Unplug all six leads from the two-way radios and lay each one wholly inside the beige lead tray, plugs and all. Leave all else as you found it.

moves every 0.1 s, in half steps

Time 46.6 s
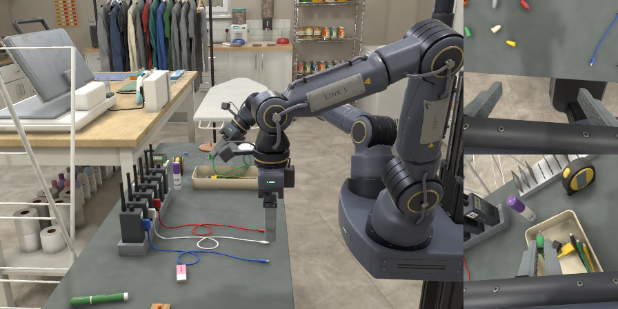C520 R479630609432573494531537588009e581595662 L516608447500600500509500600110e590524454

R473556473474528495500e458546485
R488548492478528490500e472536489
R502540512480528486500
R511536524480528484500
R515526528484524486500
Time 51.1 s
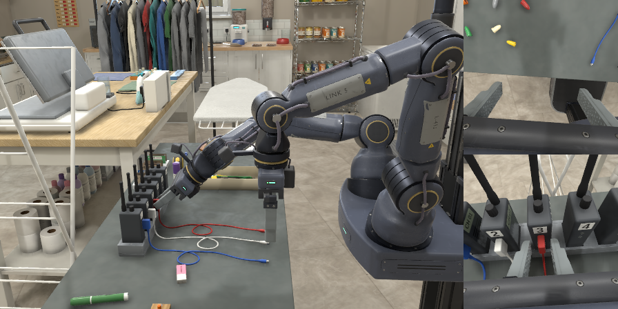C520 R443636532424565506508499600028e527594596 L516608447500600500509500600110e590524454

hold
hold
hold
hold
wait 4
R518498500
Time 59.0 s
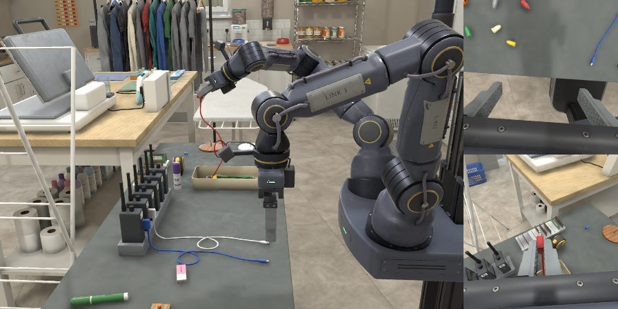C520 R472572599431555546552494585009e562553631 L516608447500600500509500600110e590524454

R546604481506484490500e511524534
R548606489500474488500e525530551
R544610501498468486500e533538559
R536608513500470484500e533540555
R523608528506476478500e519540542
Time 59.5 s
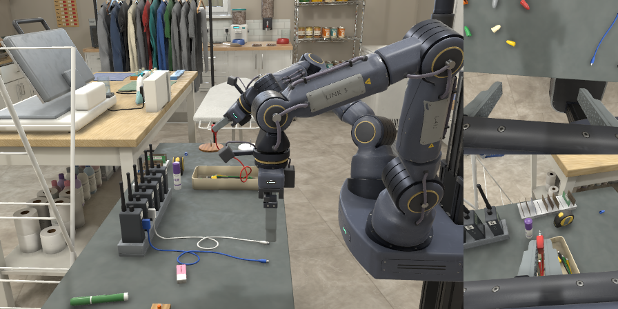C520 R484603598429563531529486595009e568561643 L516608447500600500509500600110e590525454

R509606538513482474500e503540528
R493600550519482474500e496540522
R479590556524478477500e496538518
R469576561524476481500e498534516
R467572559524474483500e496534514
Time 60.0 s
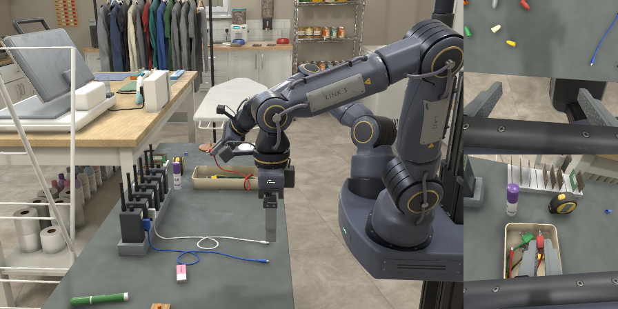C520 R479628611437571531506464593009e568571649 L516608447500600500509500600110e590524454

R473564545522472484500e494530510
R483556524520472484500
R496548500518472480500
R506540484516472478500
R509530476514476482500
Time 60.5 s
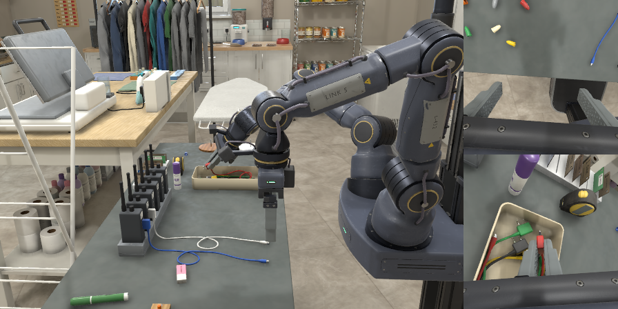C520 R477641614443577528476451584009e566575650 L516608447500600500509500600110e590524454

R510524480510480486500
R508512486504490492500
hold
R502498500500500500500
R502498500
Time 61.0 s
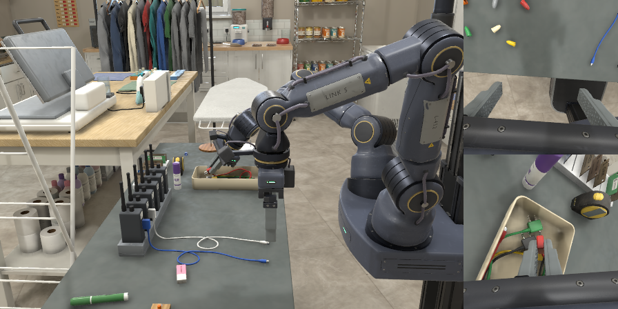C520 R478644612445579527468450580009e564576648 L516608447500600500509500600110e590524454

R502498500500500500500
hold
R502498500500500500519
hold
hold
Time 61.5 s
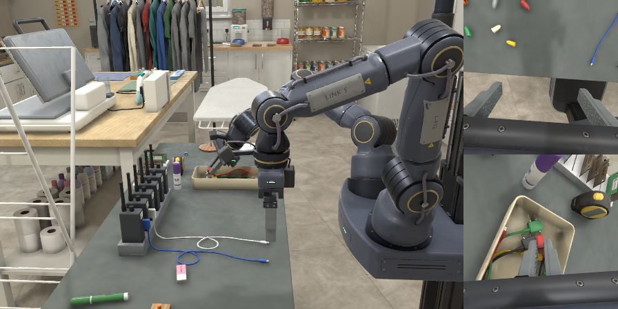C520 R478644612445579527467450580009e564575648 L516608447500600500509500600110e590524454

hold
hold
hold
R508490496498502502500
R520470490494504504500e516488506
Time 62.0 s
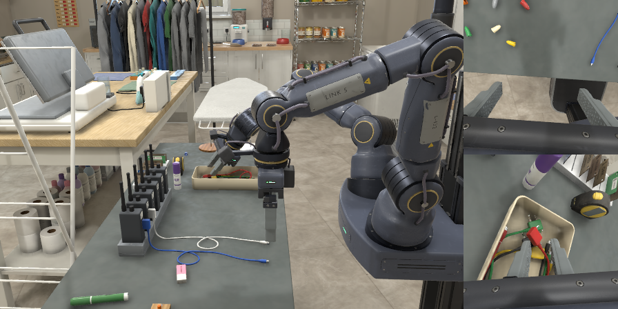C520 R478643611445579526469451581028e564575649 L516608447500600500509500600110e590524454

R531450475490506506500e522478506
R535438453484508508500e518470498
R522444427482510510500e496478488
R496468408482510512500e459500471
R474490399482510510500e433518457
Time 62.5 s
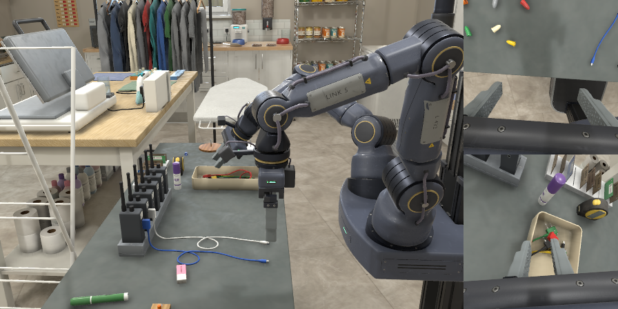C520 R482631594439577520479461590028e564570646 L516608447500600500509500600110e590524454

R466500393482510510500e423526448
R464500393484508510500e425528442
R466500393484508510500e431524436
R466500393482508510500e434526429
R468500395482508510500e440528429
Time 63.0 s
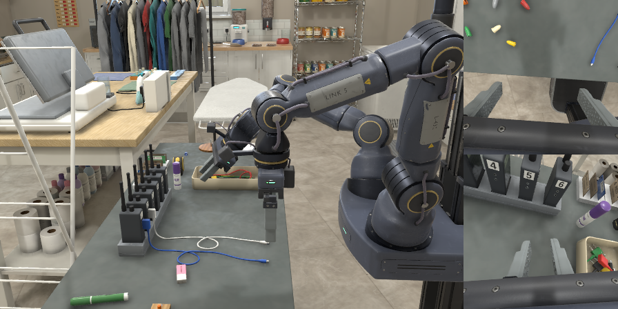C520 R472632567434574514490473596028e545577631 L516608447500600500509500600110e590525454

R468502395484510510500e442530423
R466500395484510510500e448526419
R466498395482508510500e454526415
R468498397482508512500e462524417
R468500397484508512500e466526411
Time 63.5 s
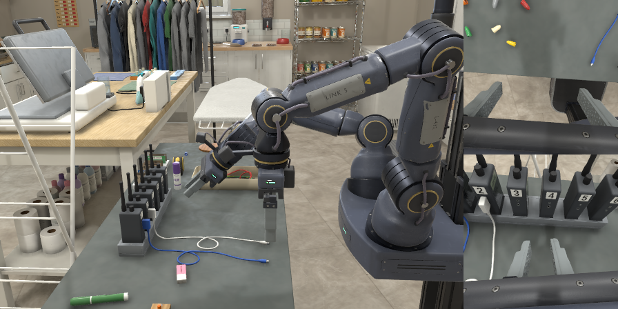C520 R463632539428569509500488599028e532584610 L516608447500600500509500600110e590524454

R466500395484508510500e472526409
R464500403484508510500e478528410
R462502417484508510500
R457506437488506508500
R451508467
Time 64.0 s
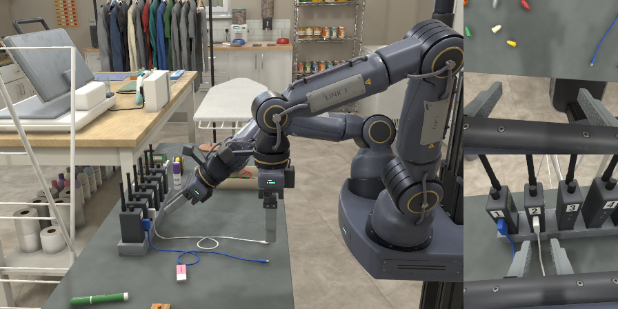C520 R452634517424565507508499600028e527590587 L516608446500600500509500600110e590524454

R450512491498500502500
R450514503
R460510505
R478504504
hold
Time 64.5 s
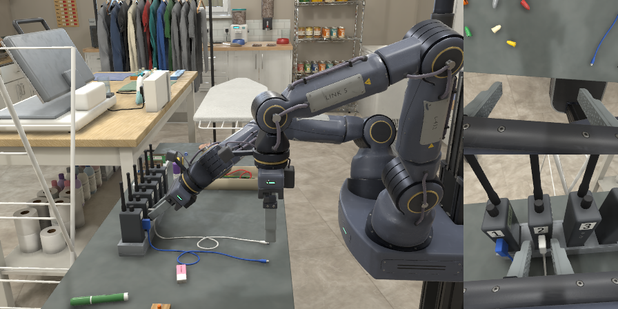C520 R442637517424565506508500600028e526593581 L516608447500600500509500600110e590524454

hold
R502496504500500500472
hold
hold
hold
hold
